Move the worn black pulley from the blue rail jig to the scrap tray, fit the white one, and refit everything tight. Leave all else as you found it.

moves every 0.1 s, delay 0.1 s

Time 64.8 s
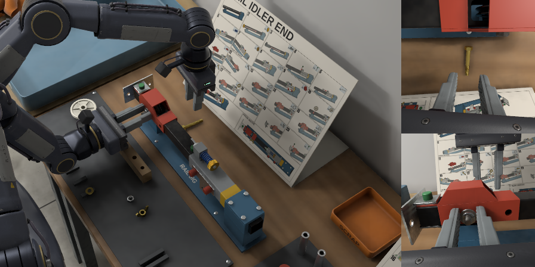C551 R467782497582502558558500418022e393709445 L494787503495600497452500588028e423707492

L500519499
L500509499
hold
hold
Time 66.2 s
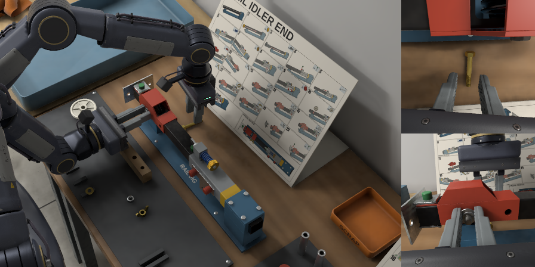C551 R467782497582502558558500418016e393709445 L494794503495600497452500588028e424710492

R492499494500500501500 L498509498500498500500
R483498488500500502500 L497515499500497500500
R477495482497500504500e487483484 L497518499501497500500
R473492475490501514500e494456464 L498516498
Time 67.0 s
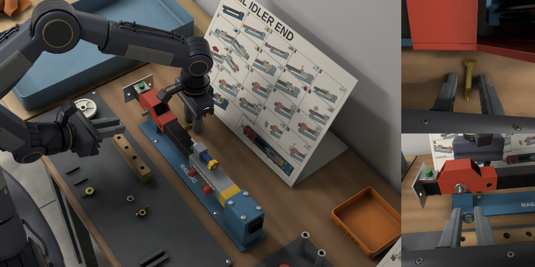C551 R451779482574544551557500418016e394685423 L493802502496600498449500586028e425712493

R476505474478500532500e567470455
R475513473477500534500e573484469
R473518471476500536500e572496481
R470524468474500539500
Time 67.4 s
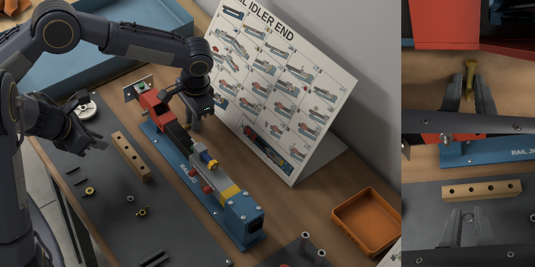C551 R440783469539588527557499418016e425672403 L494802502495600498449500586007e425712493

R470529468474500539500
R477532477481499530500
R487531488490499517500
R494525495495500507500
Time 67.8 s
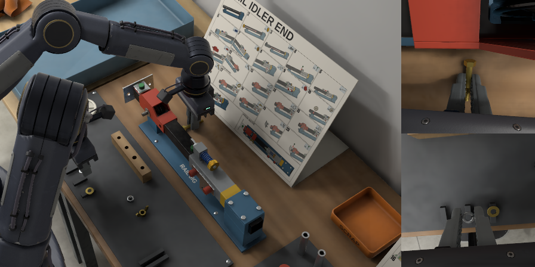C551 R431795460500600500558500419016e445679409 L494802502495600498449500586007e425712493

R498515498498501502510
R499507499500500500507
R500502499
hold
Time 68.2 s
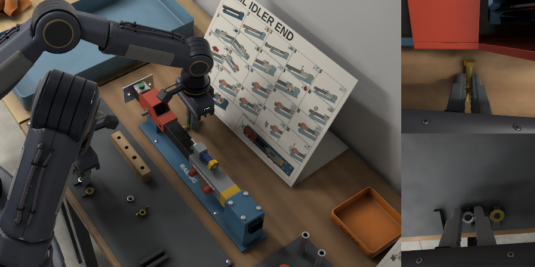C551 R431799460498600499558500418023e447681412 L493802502495600498449500586007e425712493

hold
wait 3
L499494500
L499487500
L499473500
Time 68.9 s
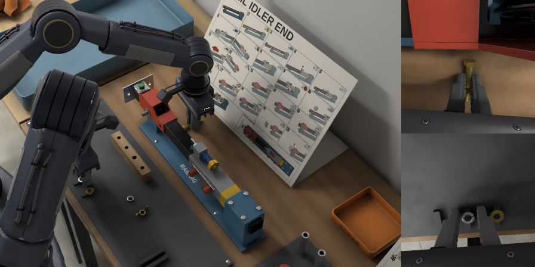C551 R431799460498600499558500418023e447681412 L493802503495600498449500586007e425712493

L499461500
L499450501
L499447501
L498446502500501500500
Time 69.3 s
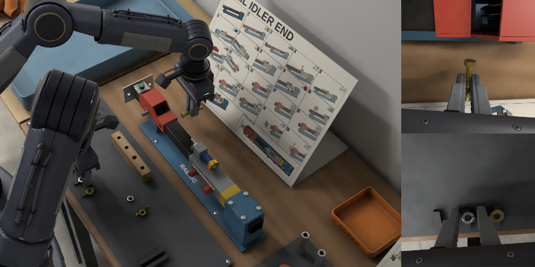C551 R431799460498600499558500418023e447681412 L493785503496600498449500586007e421704491

L495452506500503500500
L484464516500510500500
L473475527500518500500
L462487535500525501500
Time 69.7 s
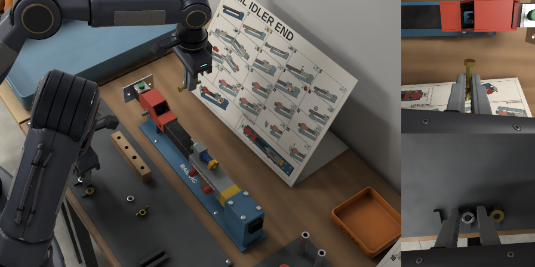C551 R431799459498600499558500418023e447681412 L489767508496600498458500591007e414698493

L457493536500531501500
L452497529500539500500
L449499520500545500500
L446500514500550501500
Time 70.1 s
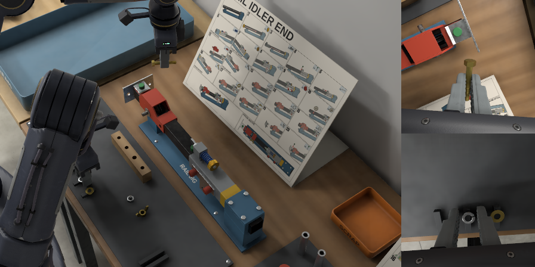C551 R431799460498600499558500418023e447681412 L471765521495600500505500600007e397689501

L447501510500552501500
L448502502500552500500
L449504493500552500500
L449506481501553500500
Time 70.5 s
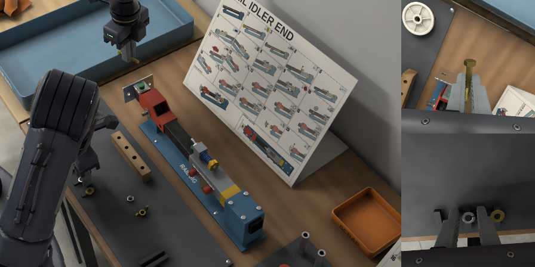C551 R431799460498600499558500418023e447681412 L450766524497600504570500571007e377681502

L450507472500552501500
L450508468500552501500
L451510466500552501500
L456516465500548500500
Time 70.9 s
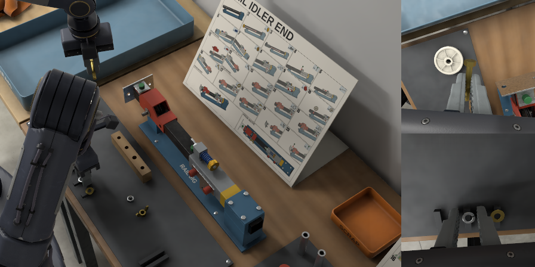C551 R431799460498600499558500418023e447681412 L432769515500600506599500513007e362676498

L462523464500545501500
L467531462500542501500
L472536461499539501500
L476538463499534500500
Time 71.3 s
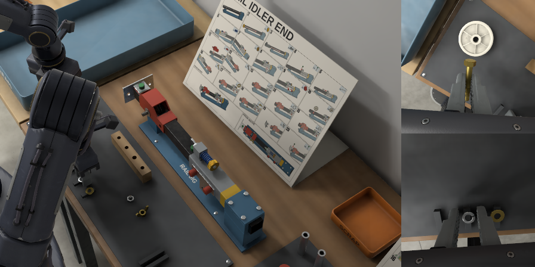C551 R431799460498600499558500418023e447681412 L414780498503600505583501445007e351673490

L479539468500530500500
L487536480500519500500
L494533489500509500500
L498524496
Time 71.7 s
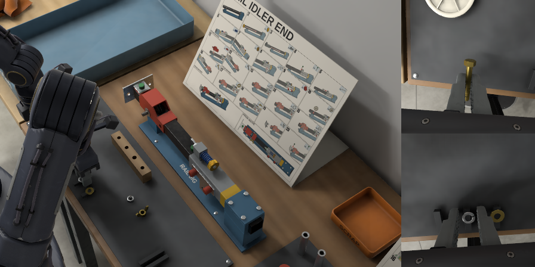C551 R431799460498600499558500418023e447681412 L407794488504600504559501419007e356675495

L499514498500500500521e513508513
L499505499e504504507
hold
hold
